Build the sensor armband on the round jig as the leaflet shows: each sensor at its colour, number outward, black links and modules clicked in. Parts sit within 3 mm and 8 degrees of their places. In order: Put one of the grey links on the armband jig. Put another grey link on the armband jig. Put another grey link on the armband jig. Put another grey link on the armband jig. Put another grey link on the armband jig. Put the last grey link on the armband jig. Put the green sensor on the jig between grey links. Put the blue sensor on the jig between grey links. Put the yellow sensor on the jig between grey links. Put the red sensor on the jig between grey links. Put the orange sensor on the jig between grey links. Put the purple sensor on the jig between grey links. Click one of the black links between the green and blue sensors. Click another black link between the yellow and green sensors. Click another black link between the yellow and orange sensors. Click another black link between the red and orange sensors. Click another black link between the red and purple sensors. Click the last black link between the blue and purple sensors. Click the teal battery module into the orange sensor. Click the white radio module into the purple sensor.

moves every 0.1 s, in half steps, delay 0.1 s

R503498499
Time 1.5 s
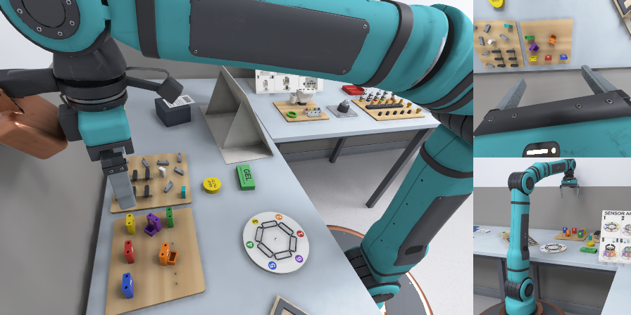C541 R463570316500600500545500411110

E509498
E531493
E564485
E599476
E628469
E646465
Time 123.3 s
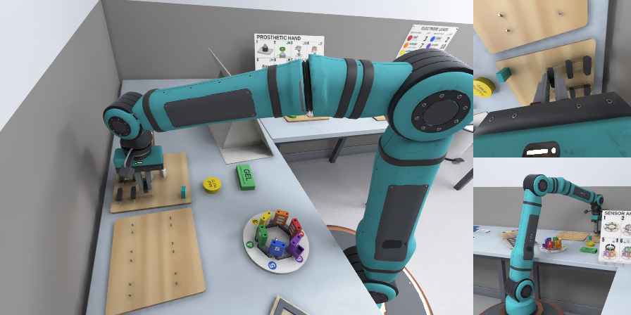C541 R450630364500600500403500475011

R601442455500482500500
R629472442498476499500
R642486436498474499500
R647494434498472499500
R648496433500472500500
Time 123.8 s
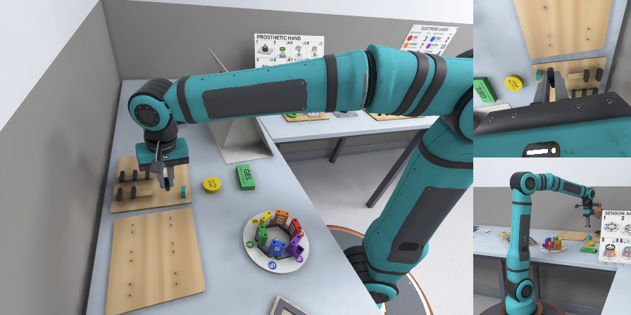C541 R470619355500600500407500462011

R649498433500472500500
R648498433500472500500
R647498433499472497500
R646498434499472497500
R642500436498474499500
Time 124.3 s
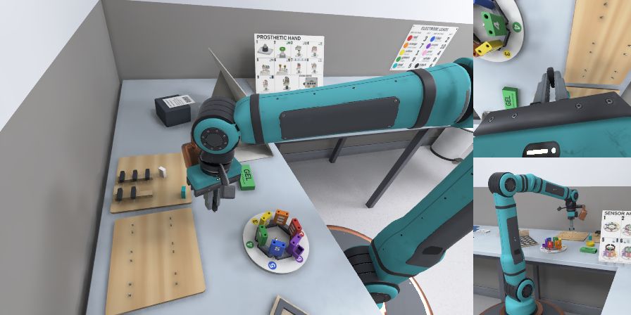C541 R500619342499600500417500444011

R635500440500476500500
R621502448500478500500
R601504455498480499500
R571508470499486499500
R542508482
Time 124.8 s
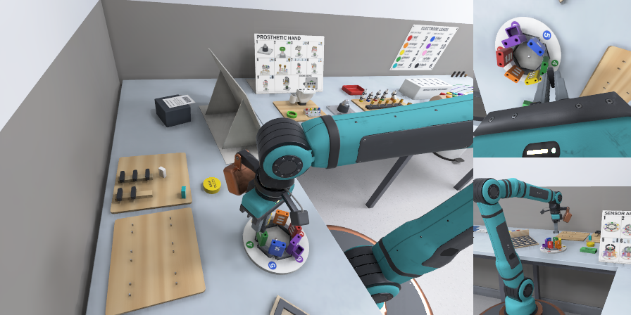C541 R527619329499600501428500431011

R520506492
hold
R504502499
hold
hold
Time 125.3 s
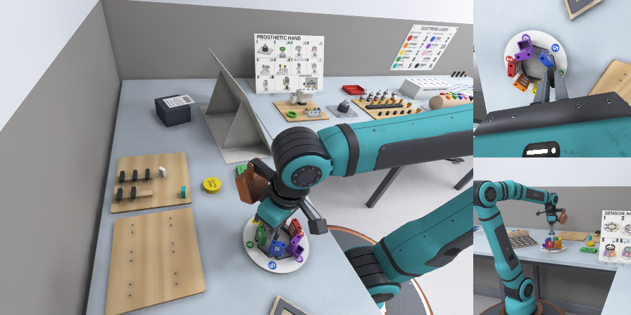C541 R533621327500600500430500428011

hold
hold
hold
R501498501
R500498503
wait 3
R503508500500498500500
R503516500
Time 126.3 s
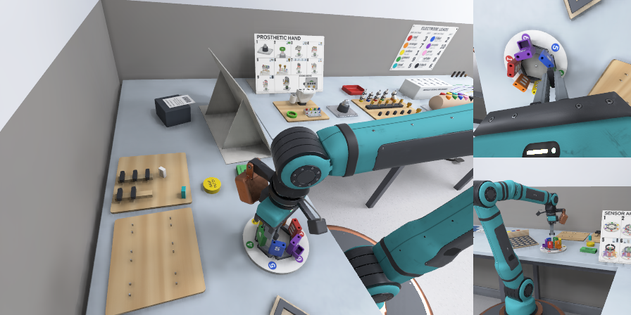C541 R533621327500600500430500428011

R501522501
R501522501
R501520501
R503518500
R501512501
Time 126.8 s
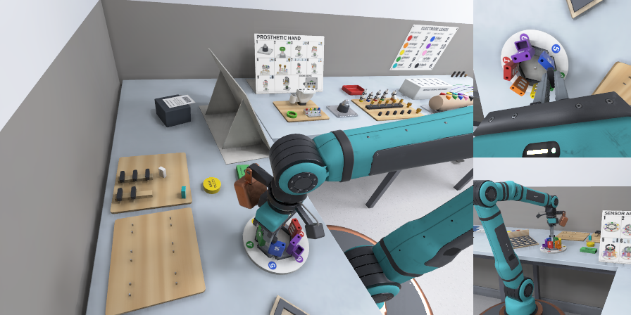C541 R533625327500600500431500428011

R501506501
R501500501
R501494501
R501492501
hold
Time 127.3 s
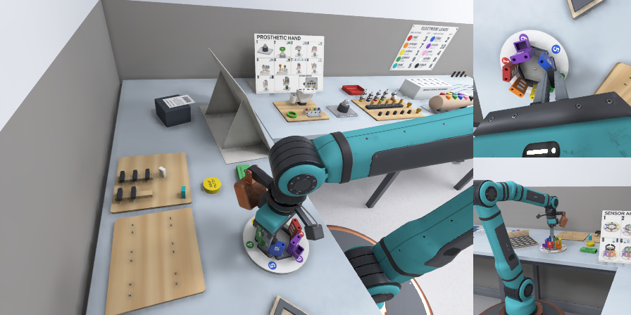C541 R533626327500600500431500428011

R501494501
hold
hold
R501500501
R501504501
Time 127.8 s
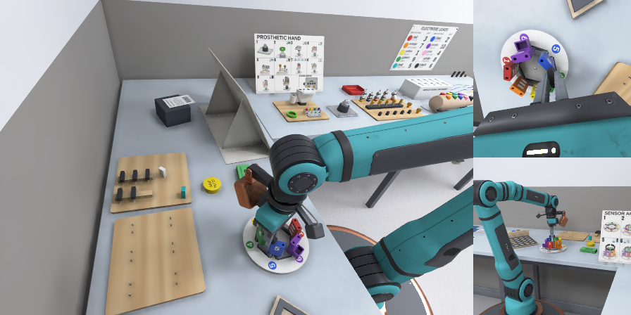C541 R533625327500600500431500428011

hold
R501504501500500500514
R501500501500500500510
hold
hold
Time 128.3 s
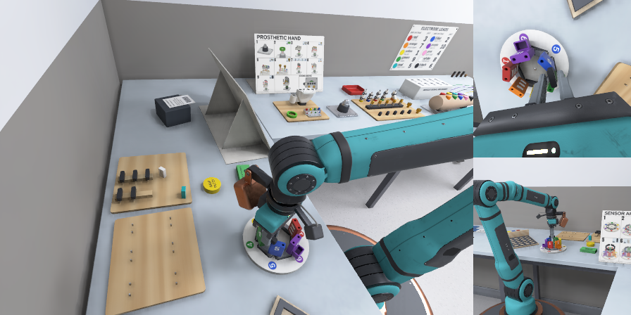C541 R533626327500600500431500428021

R503494500
R503476500
R497456503
R469448513500506500500
R436456525500512500500
R393476542500518500500
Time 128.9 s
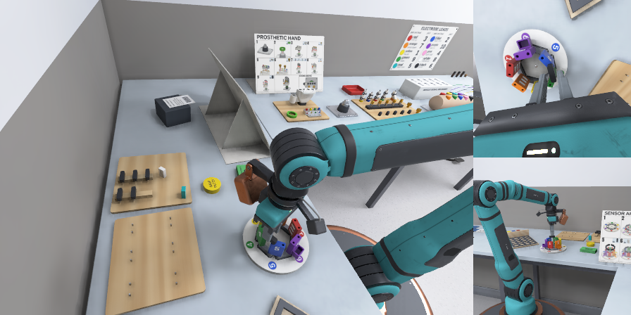C541 R532620328500600500431500428021

R364490552500524500500
R348498560500526500500
R342498561502528501500
R342498563502528501500
R342498562502528501500
